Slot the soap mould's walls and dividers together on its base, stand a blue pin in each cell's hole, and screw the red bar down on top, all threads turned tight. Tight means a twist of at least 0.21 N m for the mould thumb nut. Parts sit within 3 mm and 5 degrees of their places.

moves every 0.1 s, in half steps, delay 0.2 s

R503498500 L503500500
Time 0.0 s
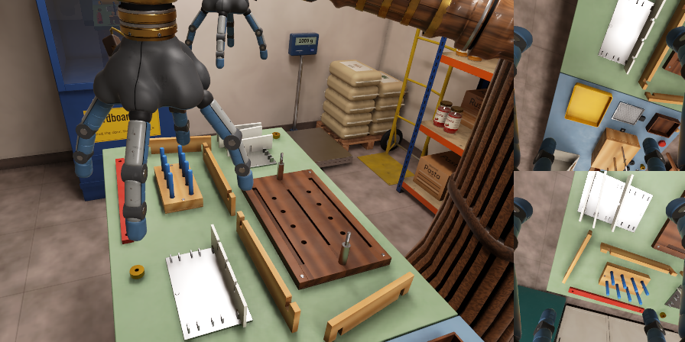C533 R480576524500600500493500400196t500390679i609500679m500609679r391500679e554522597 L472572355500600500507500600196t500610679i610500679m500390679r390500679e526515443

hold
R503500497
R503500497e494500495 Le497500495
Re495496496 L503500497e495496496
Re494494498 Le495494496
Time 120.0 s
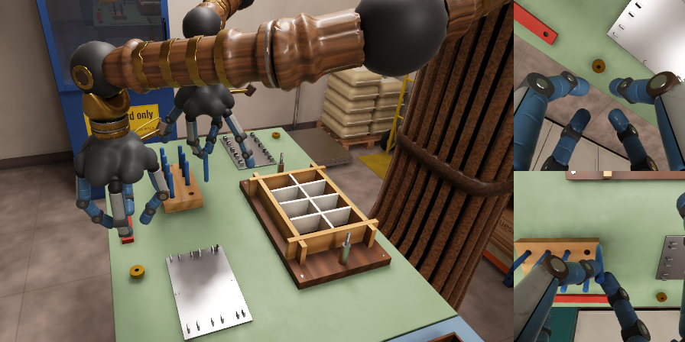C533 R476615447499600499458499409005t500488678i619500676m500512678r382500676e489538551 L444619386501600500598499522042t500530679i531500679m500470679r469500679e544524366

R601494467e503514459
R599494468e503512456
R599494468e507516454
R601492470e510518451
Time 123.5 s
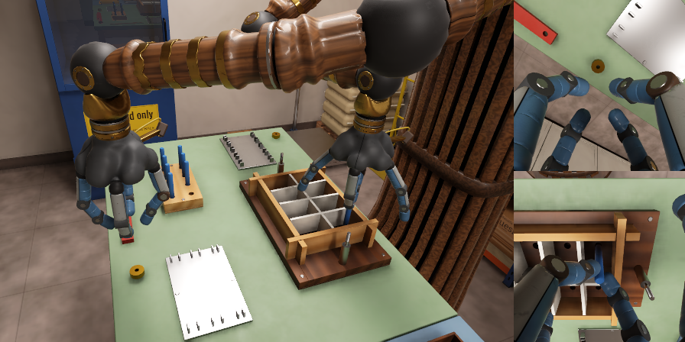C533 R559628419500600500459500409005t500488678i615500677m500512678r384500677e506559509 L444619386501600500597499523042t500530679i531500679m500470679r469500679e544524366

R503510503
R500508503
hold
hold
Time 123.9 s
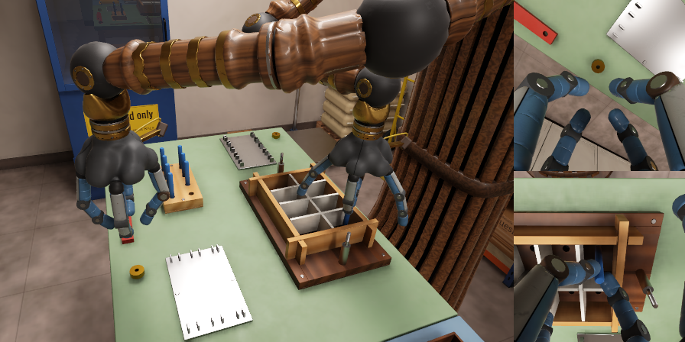C533 R559631419500600500459500409005t500488678i615500677m500512678r384500677e507560509 L444619386501600500597499523042t500530679i531500679m500470679r469500679e544524366

hold
R503504503
R502512504
R503514505
R502512504t500522485m500466474
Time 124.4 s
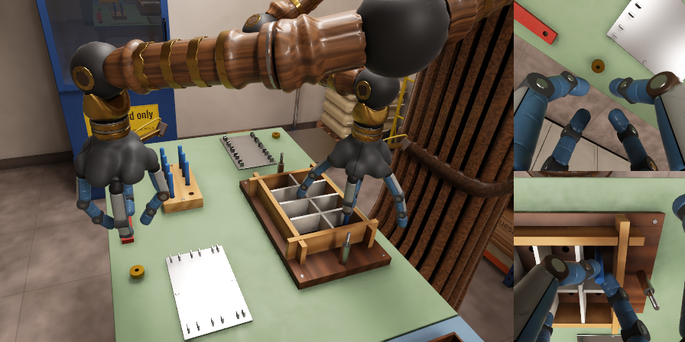C533 R559632419500600500459500409005t500488678i615500677m500512678r384500677e507560509 L444619386501600500597499523042t500530679i531500679m500470679r469500679e544524366

R502506504t500508496m500487493
Rt500499500m500501500
R502498504t500499500m500501500
Rt500499499m500502499
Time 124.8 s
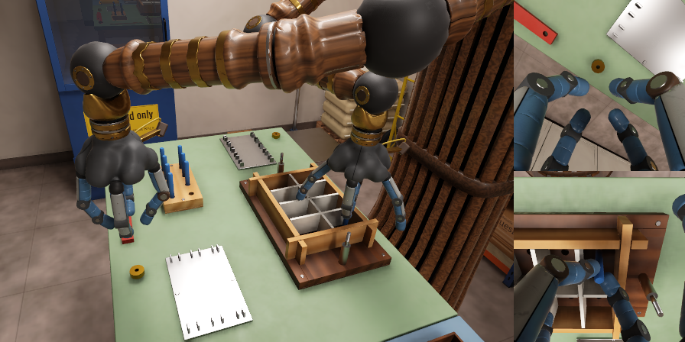C533 R559634420500600500459500409006t500487678i615500677m500513679r384500677e508561510 L444619386501600500597499523042t500530679i531500679m500470679r469500679e544524366

R502494501t500498499m500502499
R502486501t500494500i507500497m500506500r493500497
R502474501t500492500i519500490m500507500r483500491
R502466504t500495501m500505501r483500490
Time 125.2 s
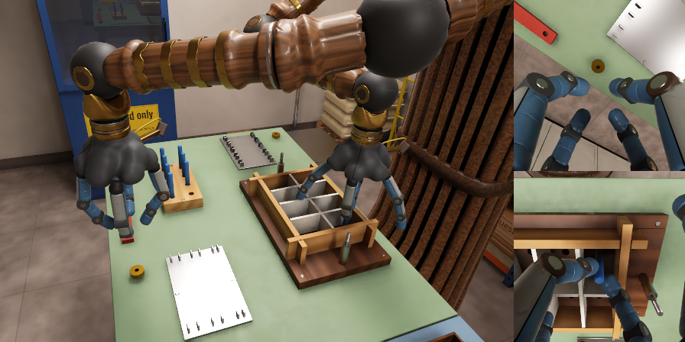C533 R559633420500600500459500409012t500484678i615500677m500516678r384500677e508561510 L444619386501600500597499523042t500530679i531500679m500470679r469500679e544524366

R502462504i516500490r484500489
R499462502i514500490r486500490e488482495
R488458505i511500491r488500491e483478501
R473456514i508500494r492500493e477478515
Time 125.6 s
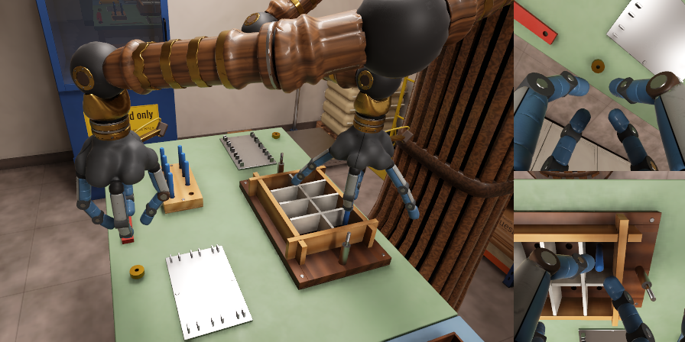C533 R559626420500600500459500409024t500478679i635500666m500522679r365500666e506559509 L444619386501600500597499523042t500530679i531500679m500470679r469500679e544524366

R446468528e472478539
R421482538i505500496r496500497e467478561
R407492542r495500496e469480571
R403496544i502500498e472480573
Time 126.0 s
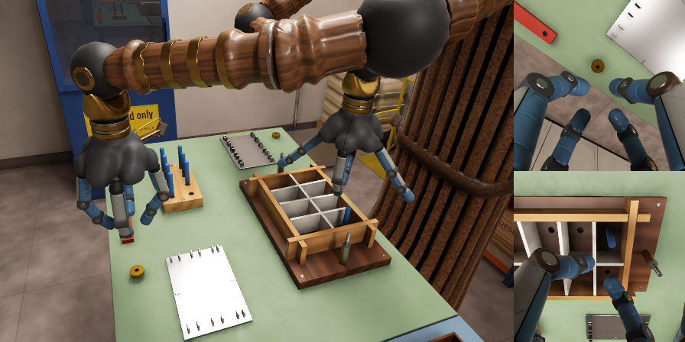C533 R550619423500600500459500409024t500478679i643500660m500522679r359500662e502555513 L444619386501600500597499523042t500530679i531500679m500470679r469500679e544524366

R403498544e475476570
R406500544e480478567
R404498543e483476564
R404498543e484476560
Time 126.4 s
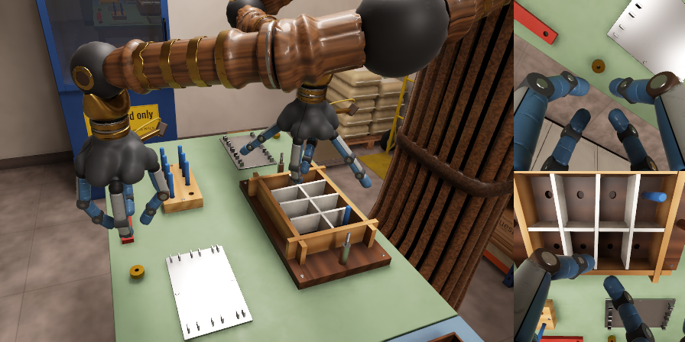C533 R528618433500600500459500409024t500478679i646500658m500522679r354500658e496550529 L444619386501600500597499523042t500530679i531500679m500470679r469500679e544524366

R404496543e487476557
R404496543e490478552
R404498543e491476548
R404498543e492478543
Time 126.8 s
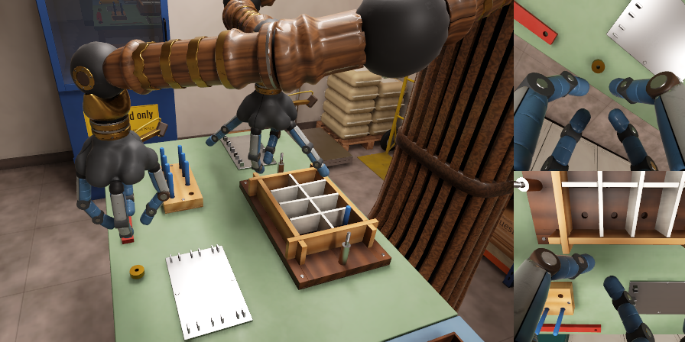C533 R507618442500600500459500409024t500478679i646500658m500522679r354500658e492545544 L444619386501600500597499523042t500530679i531500679m500470679r469500679e544524366

R406498541e493478536
R404498543e494478532
R404496543e495480527
R406498541e495482522
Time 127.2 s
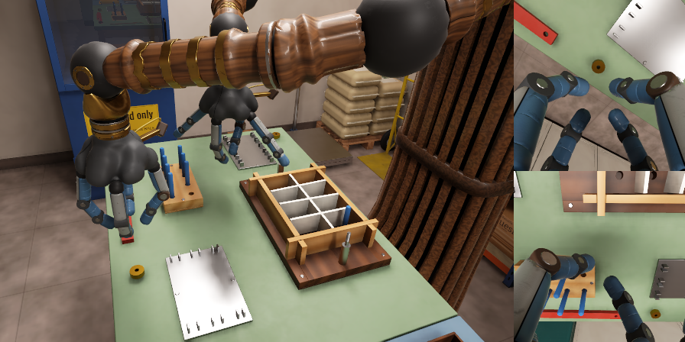C533 R485618451500600500459500409024t500478679i646500658m500522679r354500658e491540554 L444619386501600500597499523042t500530679i531500679m500470679r469500679e544524366

R413504539e496486515
R425514534e498492506
R451524521
R477530512
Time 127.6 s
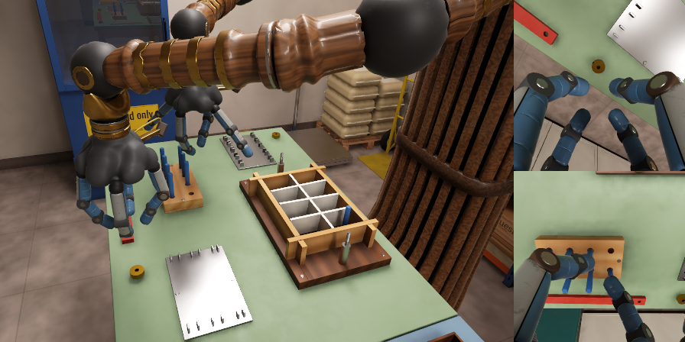C533 R464619460501600500459500409024t500478679i646500658m500522679r354500658e490536560 L444619386501600500597499523042t500530679i531500679m500470679r469500679e544524366

R495520503
hold
R503498500
hold
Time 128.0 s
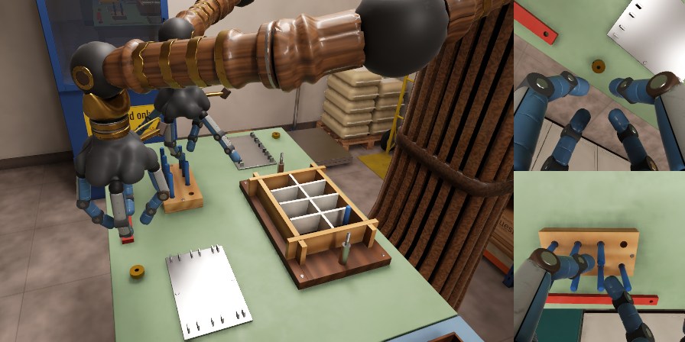C533 R459624462500600500459500409024t500478679i646500658m500522679r354500657e491537561 L444619386501600500597499523042t500530679i531500679m500470679r469500679e544524366

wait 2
R504498498
hold
R504498498
hold
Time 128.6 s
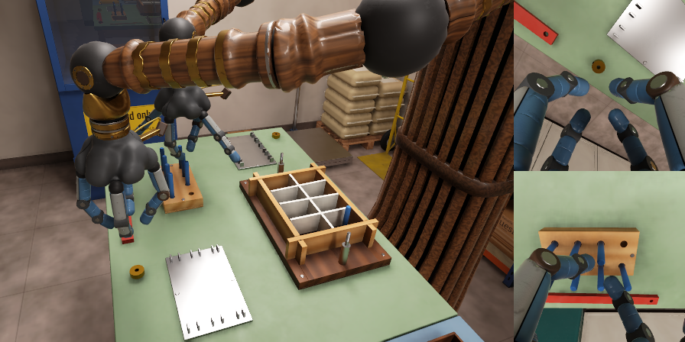C533 R459624462500600500459500409024t500478679i646500658m500522679r354500657e491537561 L444619386501600500597499523042t500530679i531500679m500470679r469500679e544524366

hold
hold
R503512500
R503526500
R503532500 L503498500
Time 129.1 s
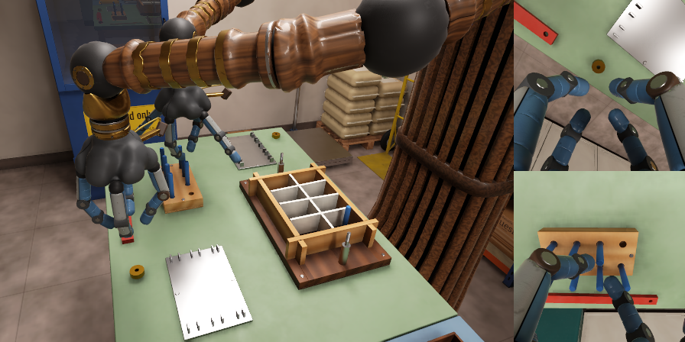C533 R459624462500600500459500409024t500478679i646500658m500522679r354500657e491537560 L444619386501600500597499523042t500530679i531500679m500470679r469500679e544524366

R501530498
R504524498
R503518500t500503500m500497500
R502512501t500505500m500495500e499502492
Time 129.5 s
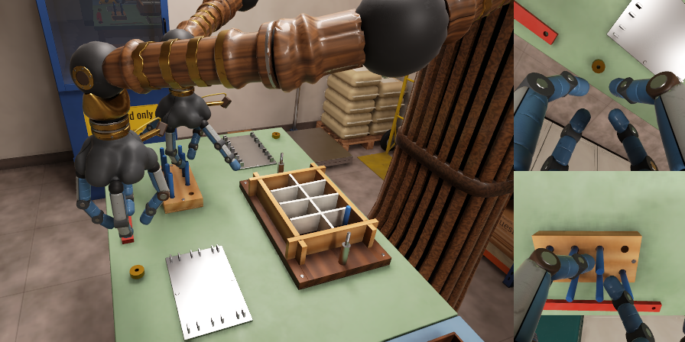C533 R459630461500600500459500409024t500478679i646500658m500522679r354500658e492541559 L444619386501600500597499523042t500530679i531500679m500470679r469500679e544524366

R504506501t500505500m500495500e498498493
R503500500t500505500m500494500
Rt500505500m500494500
Rt500505500m500494500
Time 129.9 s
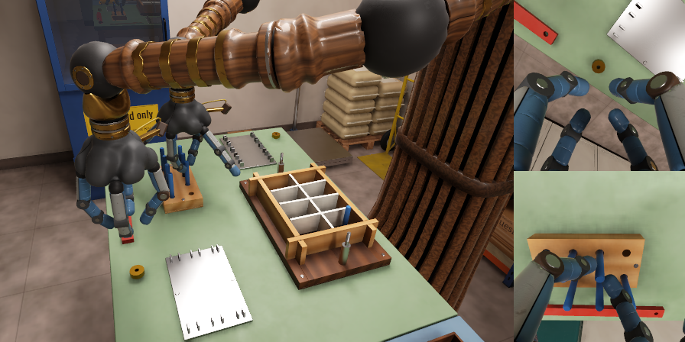C533 R459634462500600500459500409016t500483679i646500658m500518679r354500657e492542559 L444619386501600500597499523042t500530679i531500679m500470679r469500679e544524366

Rt500501500m500498499
Rt500511493i497500502m500481488r503500502
Rt500523484i493500506m500466474r506500505
Rt500531476i492500506m500457462r508500506
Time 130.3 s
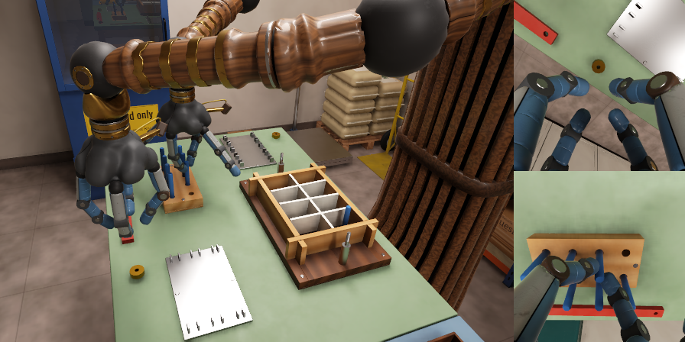C533 R459634461500600500459500409009t500486680i646500658m500514680r354500658e492542559 L444619386501600500597499523042t500530679i531500679m500470679r469500679e544524366

R503494500i492500506m500458464r508500506
R503488500i492500506m500458464r508500506
R502478501t500524483i492500505m500463472r508500506
R503470500t500519488i492500505m500470479r508500505
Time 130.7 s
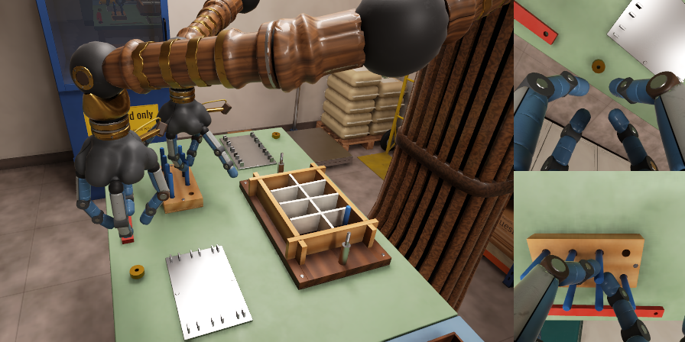C533 R459633461500600500459500409005t500488678i637500664m500512678r362500664e492541559 L444619386501600500597499523042t500530679i531500679m500470679r469500679e544524366

R504458501t500513492i492500505m500478486r508500505
R508446499i492500505r508500505
R525434492i491500505m500479487r508500505e489474501
R547430487t500516490i491500504m500477485r509500505e487474500
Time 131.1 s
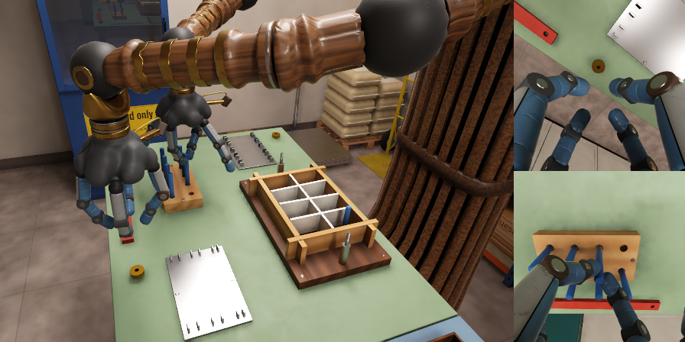C533 R459627462500600500459500409006t500488678i628500670m500513678r371500670e491539560 L444619386501600500597499523042t500530679i531500679m500470679r469500679e544524366

R571444481i492500504r507500504e492486494
R589464475t500519488m500472481r505500502e497500485
R598480470t500522486m500468477r503500501e501512477
R601492470500500497500t500525483m500465473e502518473
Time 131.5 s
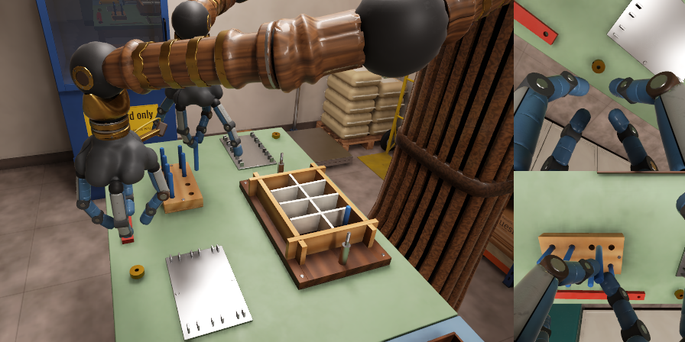C533 R469614459499600500459500409006t500487678i618500676m500513678r381500676e489535561 L444619386501600500597499523042t500530679i531500679m500470679r469500679e544524366

R601498470t500527480m500461468r501500500e503518469
R601498470t500529478m500458464e504520464
R600496471e505522460
R600496471e504522454
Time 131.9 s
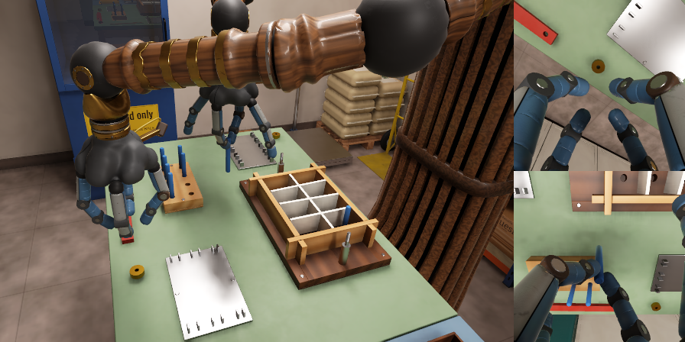C533 R490611452500600500459500409005t500488678i615500677m500512678r384500677e490538557 L444619386501600500597499523042t500530679i531500679m500470679r469500679e544524366

R602498471e504520451
R600498471
R600496471
R601496473
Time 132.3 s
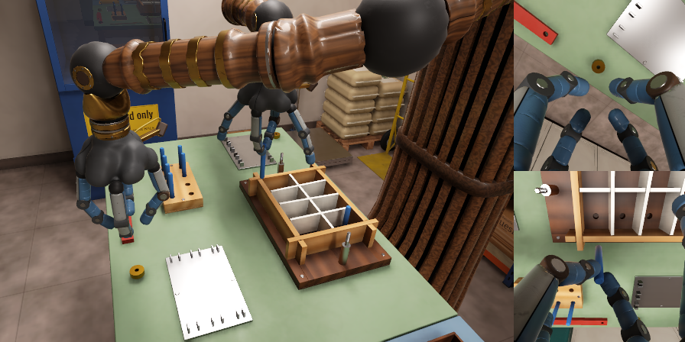C533 R512611446500600500459500409005t500488678i615500677m500512678r384500677e491542548 L444619386501600500597499523042t500530679i531500679m500470679r469500679e544524366

R600498471
R600498471e516520435
R598502473e518520432
R591512475e523524438
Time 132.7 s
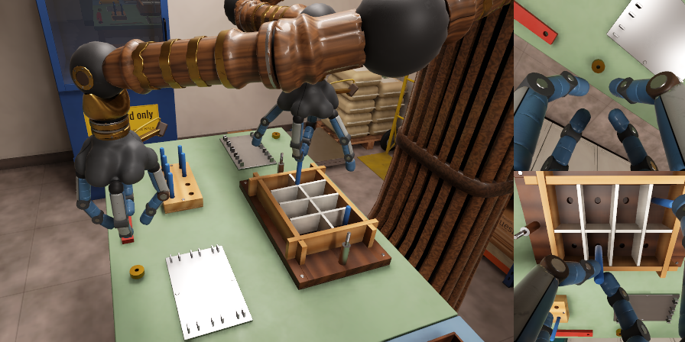C533 R533610439500600500459500409005t500488678i615500677m500512678r384500677e494548535 L444619386501600500597499523042t500530679i531500679m500470679r469500679e544524366

R567534483
R536552491
R514550499
R502534504
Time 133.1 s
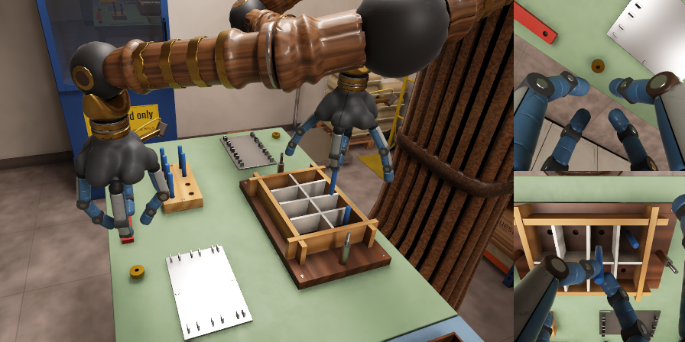C533 R552614434500600500459500409005t500488678i615500677m500512678r384500677e499553522 L444619386501600500597499523042t500530679i531500679m500470679r469500679e544524366

R500516503
Rt500524483i498500500m500463471r502500501
R502498501t500519488i495500502m500470479r506500503
Rt500513492m500478486
